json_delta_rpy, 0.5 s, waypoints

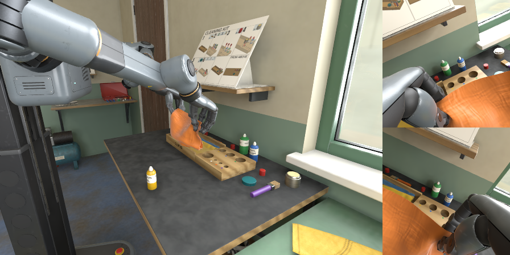R 519 -172 222, -10 26 -96, 94 35 0, 0, tips 16 39 124, 24 51 125, 6 50 126, -13 48 121. L 467 -23 224, 10 -26 -96, -94 -35 0, 0, tips 11 -40 123, 23 -47 124, 6 -54 126, -13 -48 121. Camera 375 -814 417, 18 94 -29, 98 -19 -1

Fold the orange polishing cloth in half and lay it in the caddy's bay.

{"right": {"position": {"x": -3.7, "y": 12.8, "z": -2.0}, "rotation": {"roll": 0.1, "pitch": 0.1, "yaw": 0.0}, "thumb": {"thumb_x": 7.2, "thumb_y": 42.1, "thumb_z": -24.3}, "index": {"index_x": -2.0, "index_y": -26.5, "index_z": -14.2}, "middle": {"middle_x": 0.0, "middle_y": -15.2, "middle_z": -8.9}, "ring": {"ring_x": 0.5, "ring_y": 0.0, "ring_z": 0.0}}, "left": {"position": {"x": -3.6, "y": 12.8, "z": -2.0}, "rotation": {"roll": 0.1, "pitch": 0.0, "yaw": -0.1}, "grip": 0.01, "thumb": {"thumb_x": 11.8, "thumb_y": -39.2, "thumb_z": -22.8}, "index": {"index_x": -1.8, "index_y": 21.5, "index_z": -12.2}, "middle": {"middle_x": 0.0, "middle_y": 15.7, "middle_z": -8.4}, "ring": {"ring_x": -0.4, "ring_y": 0.1, "ring_z": 0.0}}}
